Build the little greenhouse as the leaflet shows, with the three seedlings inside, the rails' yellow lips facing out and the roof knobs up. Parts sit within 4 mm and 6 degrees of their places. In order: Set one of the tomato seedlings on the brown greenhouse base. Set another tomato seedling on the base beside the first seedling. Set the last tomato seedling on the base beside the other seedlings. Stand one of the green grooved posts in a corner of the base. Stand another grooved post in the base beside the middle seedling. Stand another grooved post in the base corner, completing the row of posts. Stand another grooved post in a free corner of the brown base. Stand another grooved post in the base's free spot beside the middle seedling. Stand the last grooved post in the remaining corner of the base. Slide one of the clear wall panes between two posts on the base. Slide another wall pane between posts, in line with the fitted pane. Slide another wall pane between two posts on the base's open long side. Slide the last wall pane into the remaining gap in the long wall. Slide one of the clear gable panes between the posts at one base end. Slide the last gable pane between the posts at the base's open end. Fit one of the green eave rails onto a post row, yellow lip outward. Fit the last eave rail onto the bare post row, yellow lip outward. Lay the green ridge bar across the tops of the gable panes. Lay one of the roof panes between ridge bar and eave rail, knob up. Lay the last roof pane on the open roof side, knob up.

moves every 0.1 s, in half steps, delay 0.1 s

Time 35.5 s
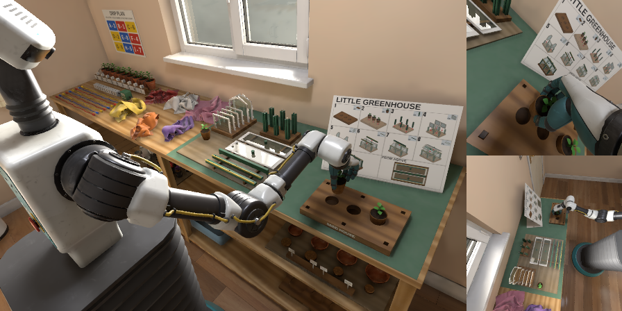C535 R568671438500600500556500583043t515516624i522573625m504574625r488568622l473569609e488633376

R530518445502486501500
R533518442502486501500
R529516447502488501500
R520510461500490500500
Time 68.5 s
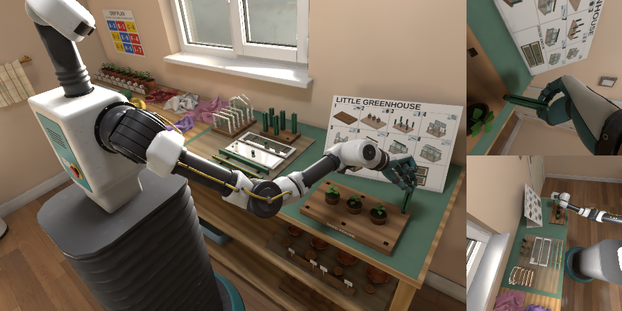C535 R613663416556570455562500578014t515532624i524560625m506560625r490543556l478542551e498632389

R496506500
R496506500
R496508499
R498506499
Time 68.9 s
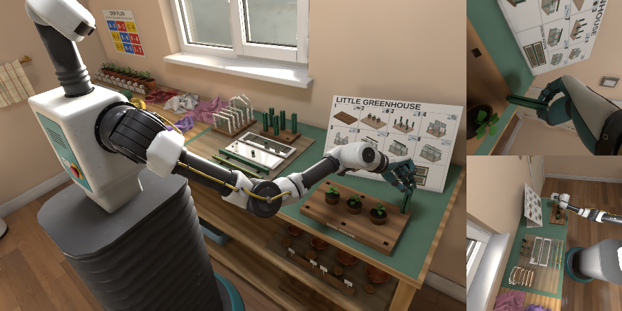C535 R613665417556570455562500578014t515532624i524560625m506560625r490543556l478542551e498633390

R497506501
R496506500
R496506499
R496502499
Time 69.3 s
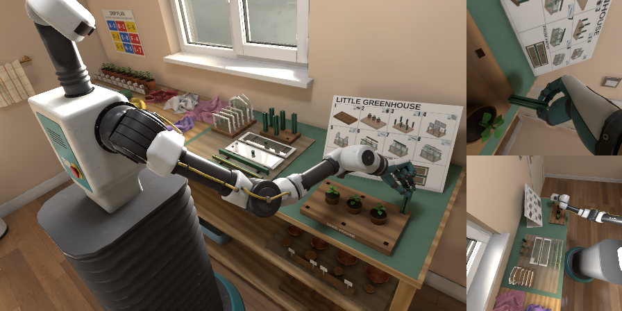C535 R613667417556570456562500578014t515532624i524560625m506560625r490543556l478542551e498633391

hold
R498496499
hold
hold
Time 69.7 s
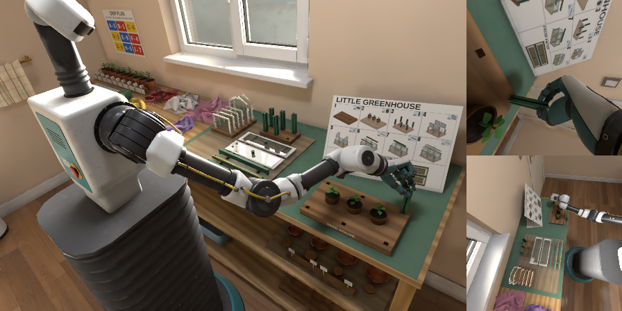C535 R613667417556570456562500578014t514531624i524560625m506560625r490543556l478542551e498633391

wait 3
Rt501507498i499498499m500496498
Rt500502500i500499500m500499500
Rt500499500i500502500m500502500
Rt500497500i500504500m500504500
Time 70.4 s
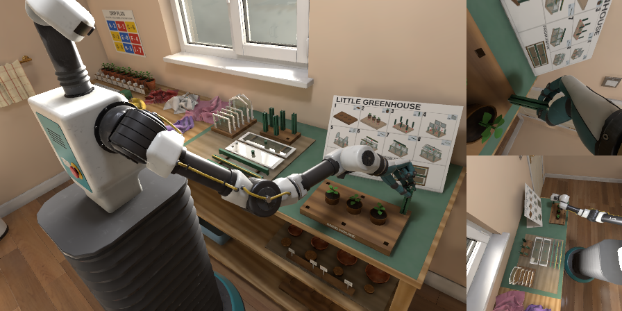C535 R613667417556570455562500578015t514530624i524561625m506560625r490543556l478542551e498633391

Rt500494500i500507500m500508500r500500501l500500501
Rt501494500i500506500m500507500r500500503l500499503
R496494500t501497500r500499504l501497504
Rr500498507l500499504
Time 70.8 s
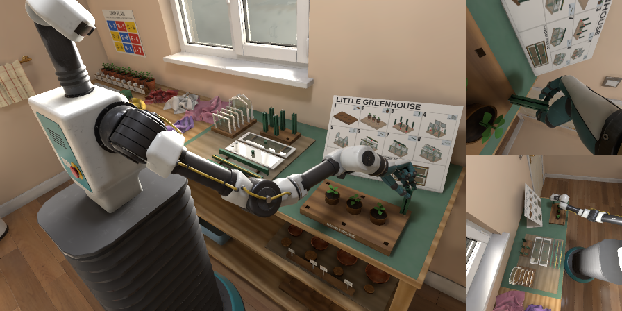C535 R613668417556570455562500578028t515525624i524567625m506568625r490543558l478541553e498633391

R496486499l500499502
R498458499r499500503l500500502
R491438507501496498500r500500502
R470444531501484498500r500500502l500500502
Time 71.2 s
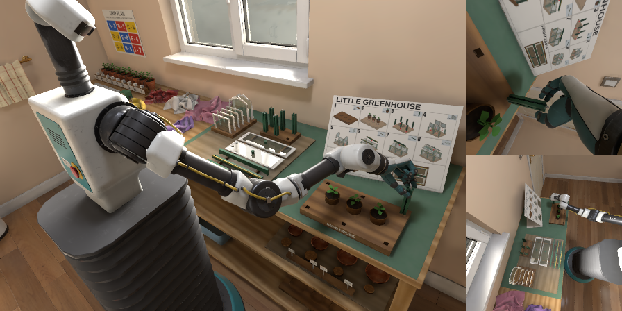C535 R613664416556570455562500578029t515525624i524568625m506569625r490541564l478539556e498632390

R448466555500474496500
R436484569500466494500l500500502
R428498577500462496500
R430502580500462496500
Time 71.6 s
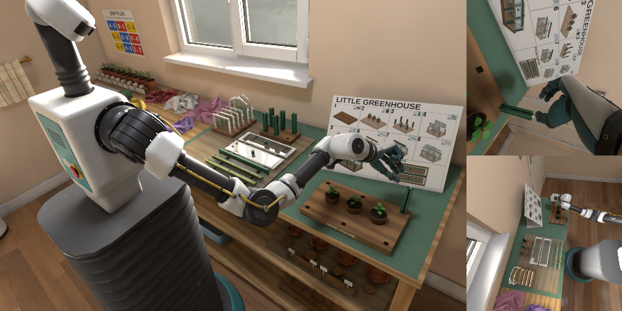C535 R603657429567567468545498589029t515525624i524568625m506569625r490541566l478539558e492638383

R430504580500462494500l501500501
R430504578500462494500
R430504580500460494500
R430502580500460494500
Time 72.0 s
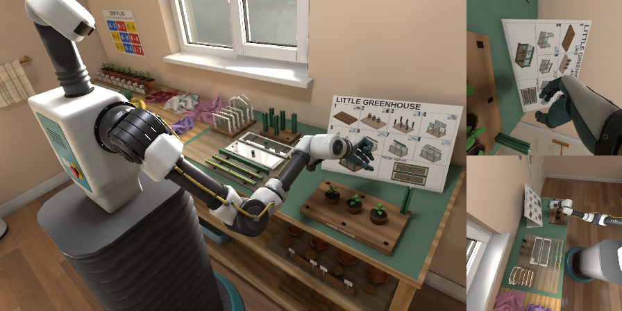C535 R589658447576564488518497598029t515525624i524568625m506569625r490541566l479539559e485644384

R430504578500460494500
R430504580500460494500
R431504580500460494500
R434502579500462496500
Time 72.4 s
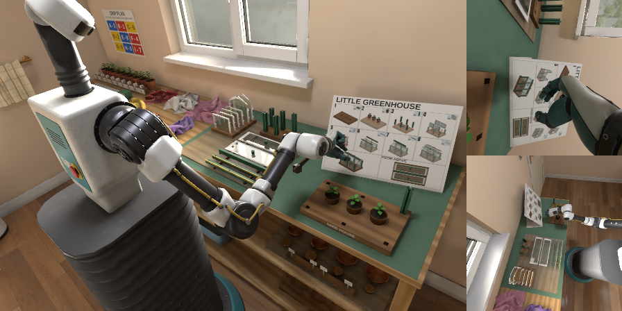C535 R576659462579561508493497600029t515525624i524568625m506569625r490541566l479539559e481647387

R431502580500460496500
R431502580502460494500
R435504577502462494500
R436502574500462496500
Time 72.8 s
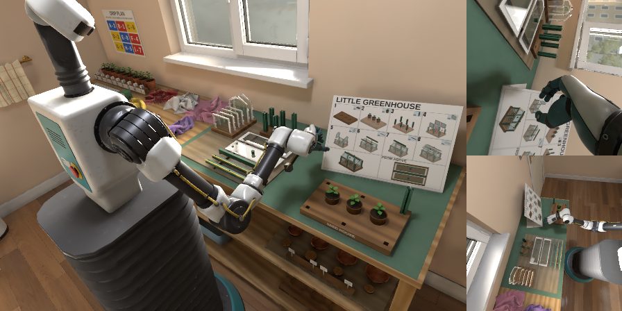C535 R562660480576557530465498594029t515525624i524568625m506569625r490541566l479539559e476650395

R440502569500464496500
R451502558500470496500
R464500542501480498500
R479498520501490498500
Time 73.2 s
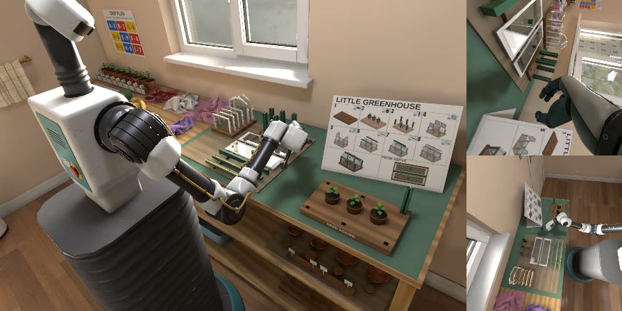C535 R549661497568554550441500581029t515525624i524568625m506569625r490541566l479539559e473650405

R491496505
hold
hold
hold
hold
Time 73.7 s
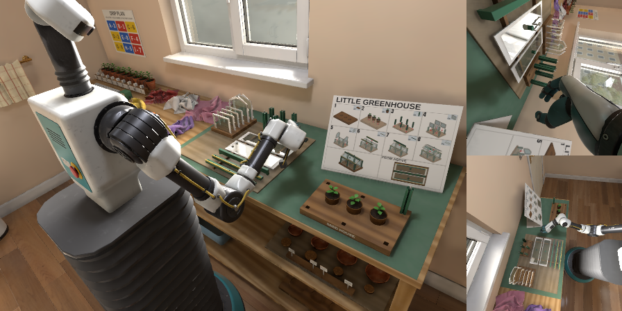C535 R547661498567554552439500579029t515525624i524568625m506569625r490541566l479539559e472650405

R499498502
hold
hold
R498496499
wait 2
B503505505
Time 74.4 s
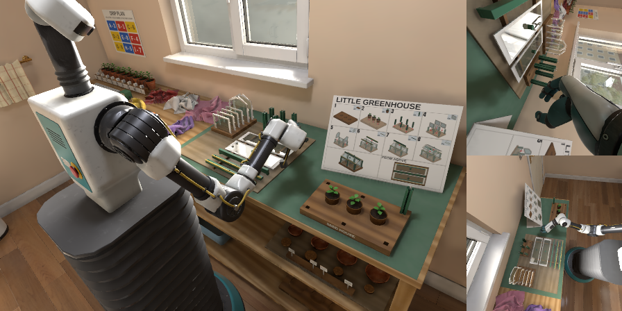C535 R548661498567554552439500579029t515525624i524568625m506569625r490541566l479539559e473650405

B510517516
B517530529
B522540538
B524543540
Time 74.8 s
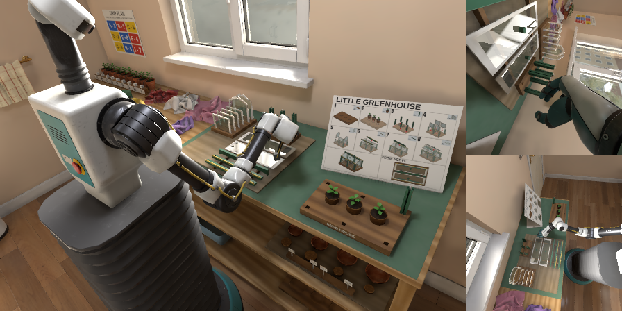C535 R538661516563553556434500575029t515525624i524568625m506569625r490541566l479539559e470650417

B522539537
B516528527
B508514514
hold
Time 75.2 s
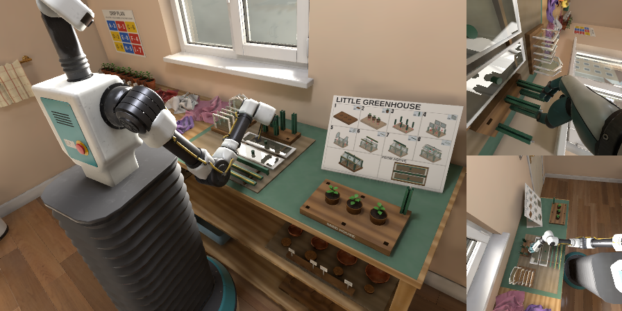C535 R520662548558554561427501569029t515525624i524568625m506569625r490541566l479539559e462650442

hold
hold
hold
hold
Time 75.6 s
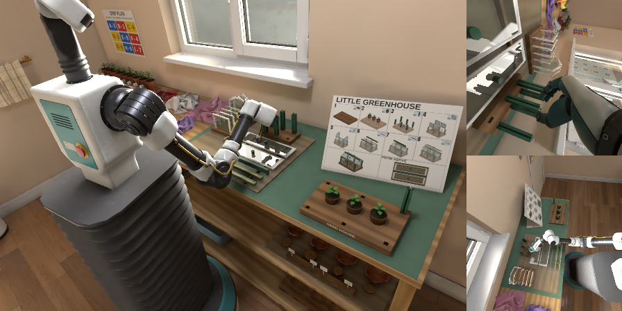C535 R522661545558554562427500568029t515525624i524568625m506569625r490541566l479539559e462649442

hold
hold
hold
hold
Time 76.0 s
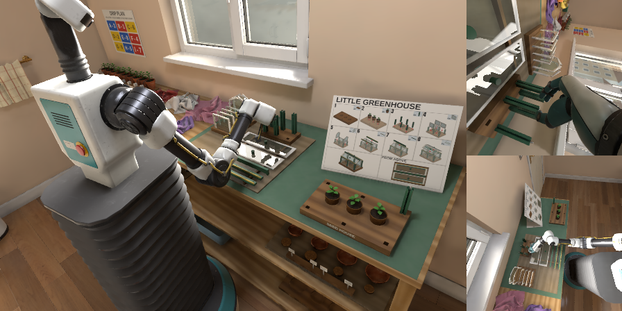C535 R522661546558554562427500568029t515525624i524568625m506569625r490541566l479539559e462650442

hold
R506504510
R514510520
R519516523
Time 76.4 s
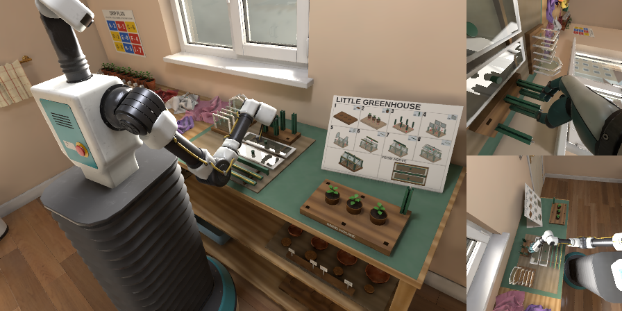C535 R523663547558554562427500568029t515525624i524568625m506569625r490541566l479539559e463649443

R519516523
R517514519
R511508513
R503502507
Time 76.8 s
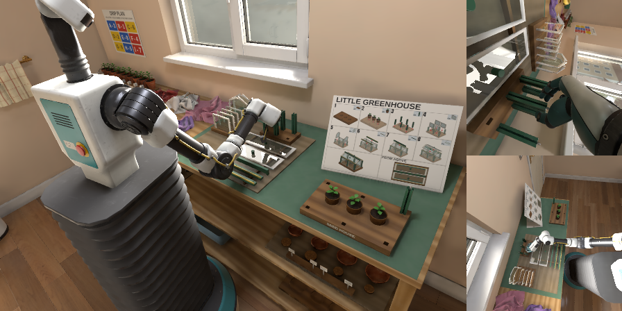C535 R527667552558554561427500568029t515525624i524568625m506569625r490541566l479539559e465646448

R499498502
hold
Rt500505500i500496500m500495500
hold
Rt500505500i500496500m500495500
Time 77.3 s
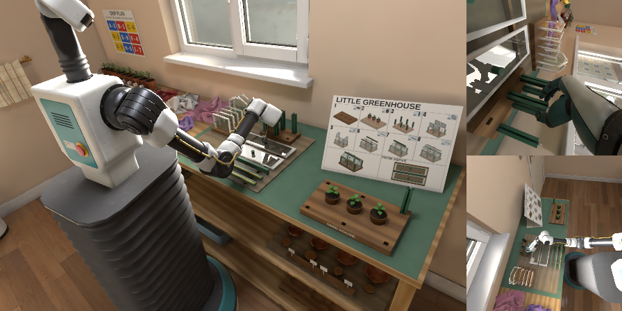C535 R528667553558554562427500568022t515528624i524565625m506565625r490541566l479539559e465645449

Rt500504500i500496500m500495500
Rt500504500i500496500m500495500
Rt500504500i500496500m500495500
Rt500500499i500496500m500501500
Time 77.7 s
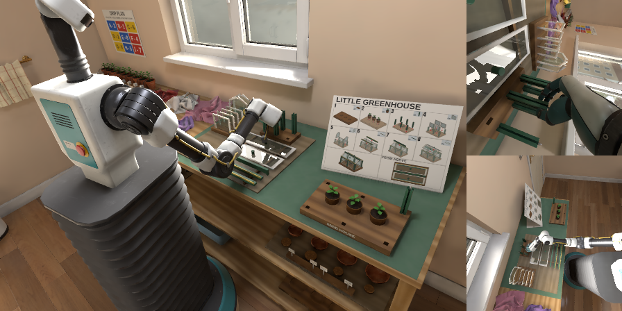C535 R528667553558554562427500568016t515531625i524561625m506561626r490541566l479539559e465645449

Rt500505499i500499500m500498499
Rt501509497i499498499m500496498r500500498l500500498
Rt501514496i499496498m500494497r500500497
Rl501500497
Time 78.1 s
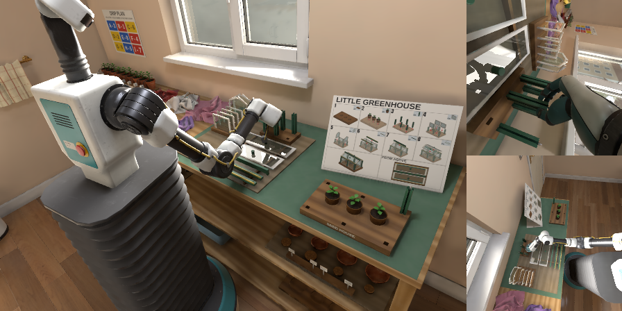C535 R528667553558554562427500568014t515532624i524561625m507561625r490541564l479539558e465645449

Rt501511497i499495498r500500497
Rm499494498r500500497l501501498
Rl500500498
Rr500500497l500500498
R497492501
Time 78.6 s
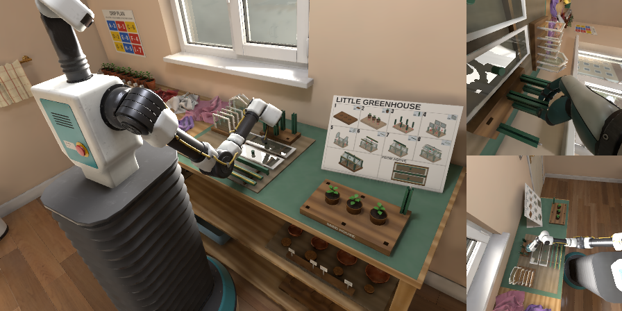C535 R528667553558554561427500568014t515532624i523561625m506561625r490541561l479540555e465645449

R497478501r500501497l500501498
R499460497502502501500
R508452479502510501500
R518454457500516500500t500511497r499501498l500501498
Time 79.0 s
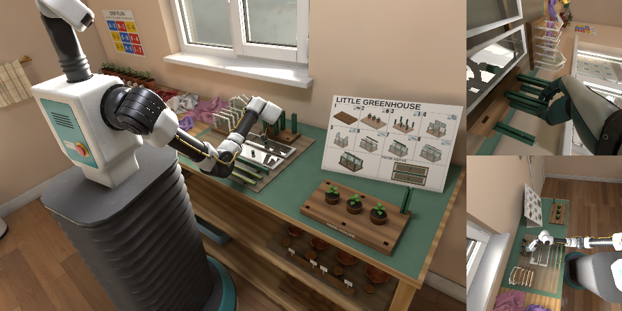C535 R528663553558554561427500569014t515532624i523561625m506561625r490541558l479541553e466645449

R531466432500526500500
R541478415500534500500
R546486407500538500500
R545486408501538498500
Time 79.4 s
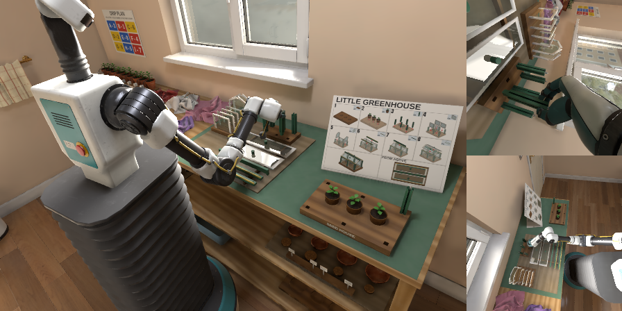C535 R536656536569554548444499583014t515532624i523561625m506560625r490542556l478542551e467649435

R544486410500538500500
R544486410498536499500
R547486409498538499500
R547488409501538498500
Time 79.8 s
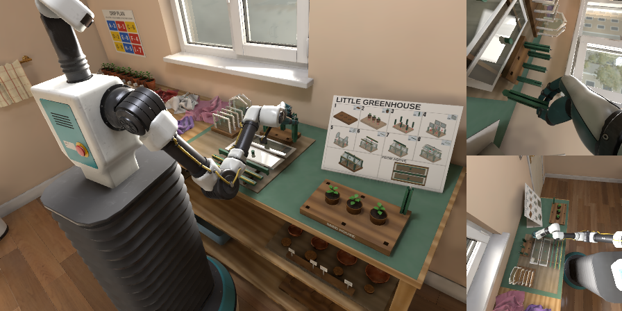C535 R547654516579554527468500595014t515533624i523561625m506560625r490542556l478542551e470649421

R547486409501538498500
R547486409498538499500
R547486409498538499500
R548488408500538500500
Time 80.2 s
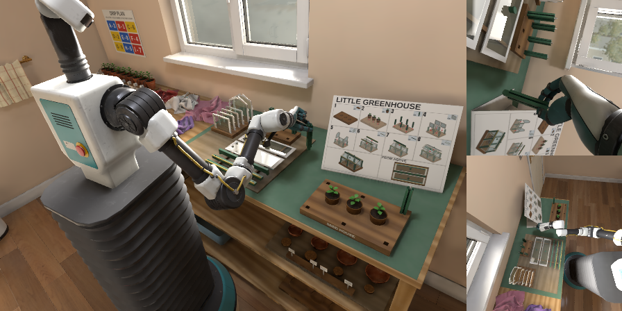C535 R558652496584554504495499600014t515533624i523561625m506560625r490542556l478542551e475645407

R547488409500538500500
R549488410498538499500
R550488409498538499500
R550486409500538500500
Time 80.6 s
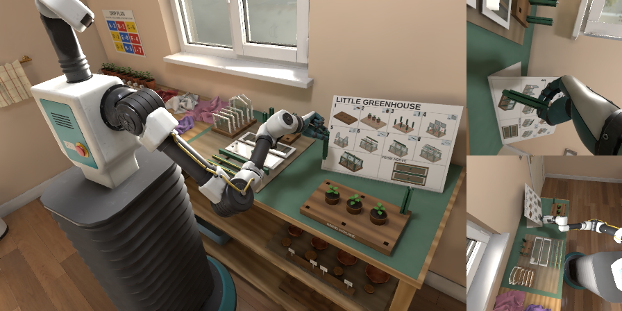C535 R569650475582554481522500597014t515532624i523561625m506560625r490542556l478542551e482636395

R550486409500538500500
R549486410498538499500
R550490409498538499500
R550498413500538500500
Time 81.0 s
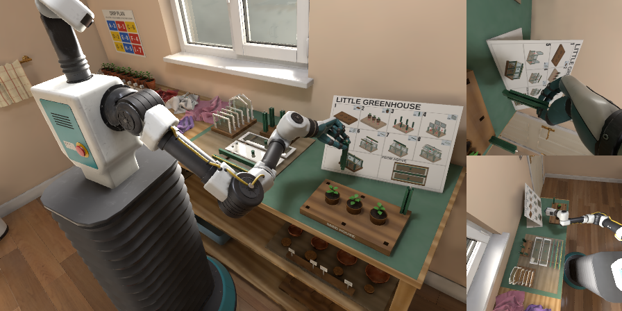C535 R578648457575554462545500589014t515532624i523561625m506560625r490542556l478542551e487628389

R543524423500532500500
R533546441498526499500
R518560462498516499500
R505554487
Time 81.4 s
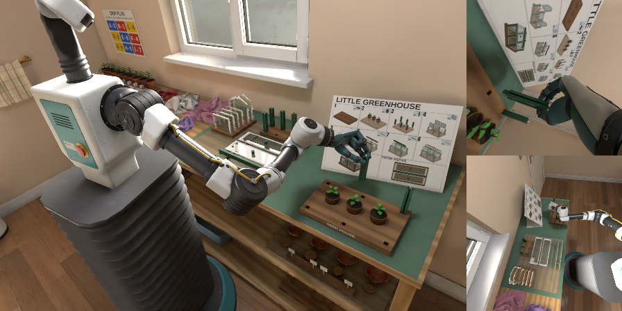C535 R588653440564554445565500576014t515533624i523561625m506560625r490542556l478542551e488626388

R498530499
R497508501500500500500
hold
hold
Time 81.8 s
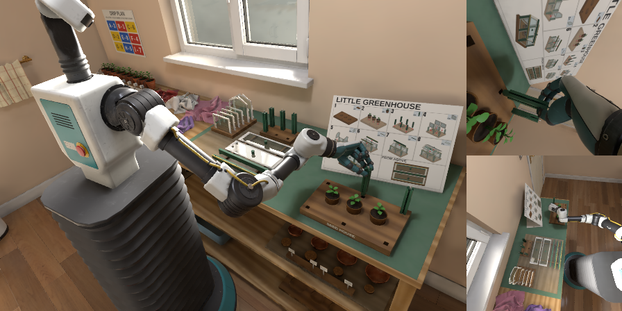C535 R589661438562554444567500574014t515533624i523561625m506560625r490542556l478542551e486630391

R497496501500498500500
R497498501497494501500
R497498501497492501500t499510497r500501500
R497498501497492501500
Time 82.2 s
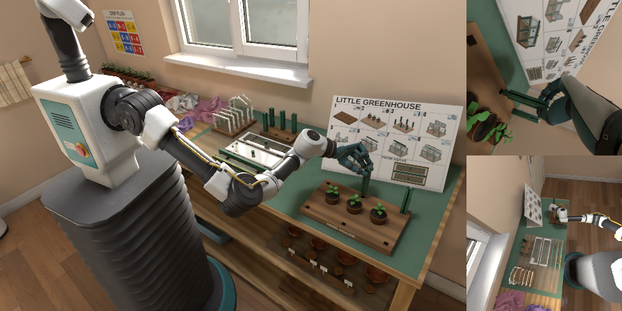C535 R589662438564554445565501576014t515532624i523561625m506560625r490542556l478542551e486630391

R497498501497494501500
R497500501
R497502501
R497504501
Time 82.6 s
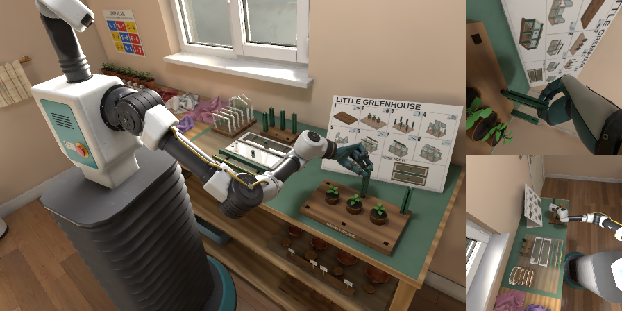C535 R589663438565553446563502578014t514532624i523561625m506561625r490543556l478542551e486629389

R497506501
R497508501
R497508501
R498496499
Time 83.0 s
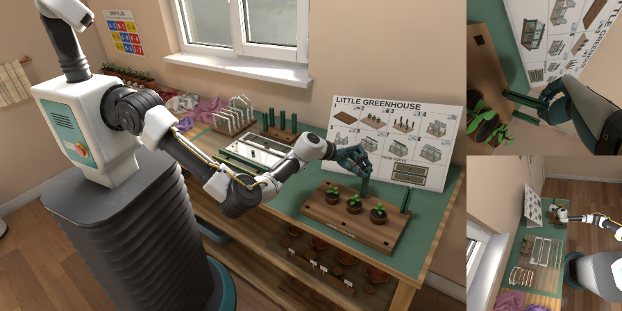C535 R589664438565553446562502578014t513532624i523561625m506561625r490543556l478542551e485631390

Rt503510497
hold
hold
hold
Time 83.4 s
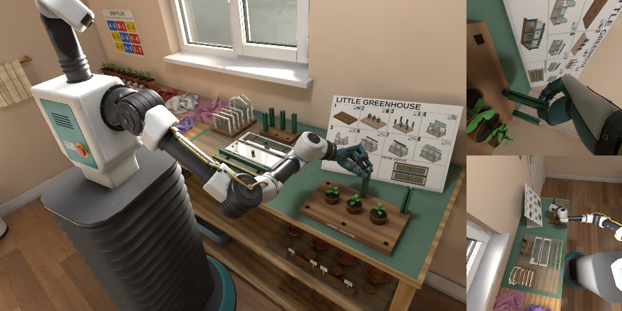C535 R589663438565553446563502578014t514532624i523561625m506561625r490543556l478542551e485630390

hold
R497488501
R497480501
hold
R497492501500500500500
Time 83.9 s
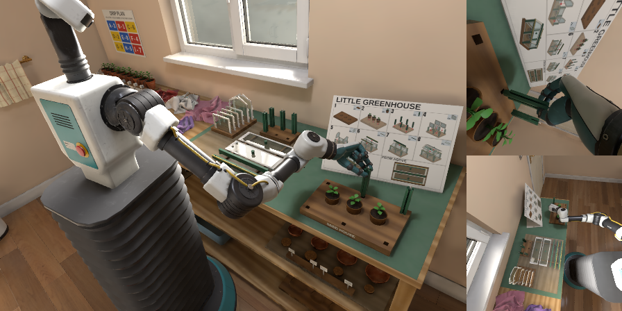C535 R589661438565554446562502578014t514532624i523561625m506560625r490543556l478542551e486629389

hold
hold
hold
R500496500499500502500
R502498501
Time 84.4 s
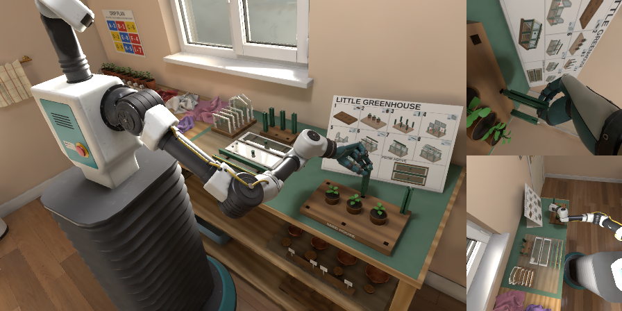C535 R589661438565554446562503578014t514532624i523561625m506560625r490543556l478542551e486629389

R502500501501498503500
R499502502
R498502499500500500500
R497506501
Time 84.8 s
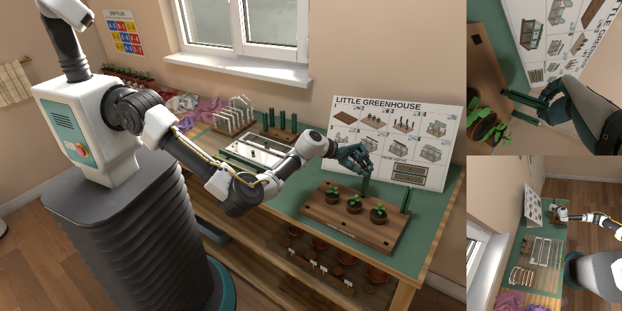C535 R589662438564555447562504579014t514532624i523561625m506560625r490543556l478542551e486629389

R497506501
R497508501
R497508501
R497508501
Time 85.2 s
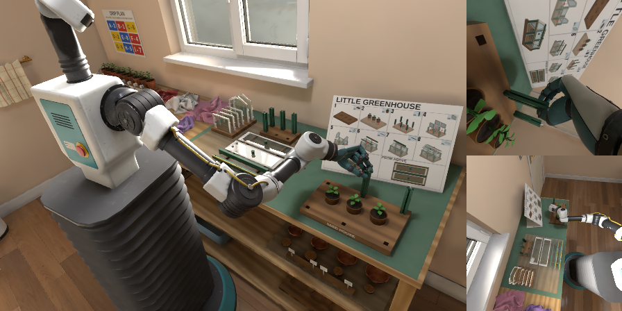C535 R589665438564555447562503578014t514532624i523561625m506560625r490543556l478542551e486630390

R497506501
R497506501
R497506501
R497508501
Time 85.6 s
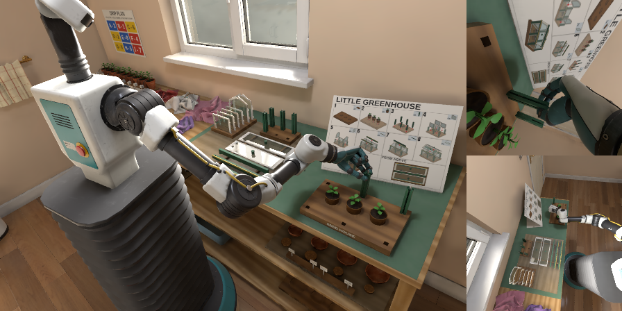C535 R589667438564555447562503578014t514532624i523561625m506560625r490543556l478542551e484632392

hold
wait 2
Rt501508498i500496499m500495498
Rt501503500i500499500m500498500
Rt500499500i500501500m500501500
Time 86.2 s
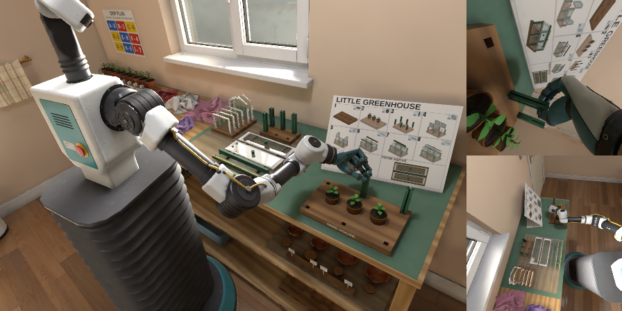C535 R589668438564555447562503578014t514532624i524561625m506560625r490543556l478542551e484632392

Rt500497500i500503500m500503500
R500498500t500495500i500505500m500505500
Rt501494500i500507500m500508500r500499502l500499504
Rt501496500i500504500m500506500r500498506l500499503
